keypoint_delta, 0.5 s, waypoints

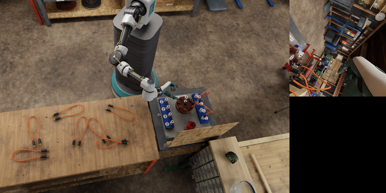R 340 1241 668, 93 28 -23, 23 1 97, 47, tips 15 4 123, 15 89 124, 7 44 74, -10 40 66, -21 39 59. Base. Camera 2387, 9 89 45, 100 -10 0

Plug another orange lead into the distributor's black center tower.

R501500499500500505498500497t500500500i500500499m500500500r500500500l500500500 B434446537
